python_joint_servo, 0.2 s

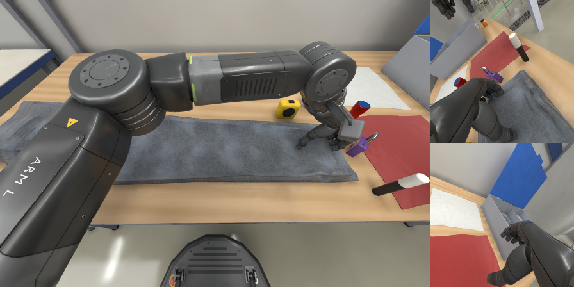R joints 136 97 -70 123 63 -103 49, 399 -528 202, 24 -20 -95, 73 -61 31, 78, tips 15 0 124, 21 93 126, 4 93 125, -13 93 122, -27 92 108. L joints 117 -12 -89 73 103 -54 -6, 439 -276 30, 0 -2 -100, 0 100 -2, 78, tips 15 0 124, 21 -93 125, 4 -93 125, -12 -93 122, -27 -91 108. Torso joints 102. Base. Head 0 38. Camera 229 -3 350, 56 0 -83, 0 -100 0
right.servo_j([2.365, 1.691, -1.222, 2.149, 1.100, -1.796, 0.857])
right.gripper.move(0.078)
right.move_thumb(0.015, 0.000, 0.124)
right.move_index(0.021, 0.093, 0.126)
right.move_middle(0.004, 0.093, 0.125)
right.move_ring(-0.013, 0.093, 0.122)
right.move_little(-0.027, 0.092, 0.108)
left.servo_j([2.050, -0.213, -1.554, 1.268, 1.801, -0.939, -0.104])
left.gripper.move(0.078)
left.move_thumb(0.015, 0.000, 0.124)
left.move_index(0.021, -0.093, 0.125)
left.move_middle(0.004, -0.093, 0.125)
left.move_ring(-0.012, -0.093, 0.122)
left.move_little(-0.027, -0.091, 0.108)
torso.move(0.102)
base.move(0.000, 0.000, 0.000)
head.move(0.001, 0.665)

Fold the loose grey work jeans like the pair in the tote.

right.move_ring(-0.013, 0.094, 0.122)
right.move_little(-0.027, 0.095, 0.107)
left.servo_j([2.043, -0.213, -1.559, 1.271, 1.795, -0.934, -0.103])
left.move_ring(-0.012, -0.094, 0.122)
left.move_little(-0.028, -0.094, 0.107)
head.move(0.003, 0.664)
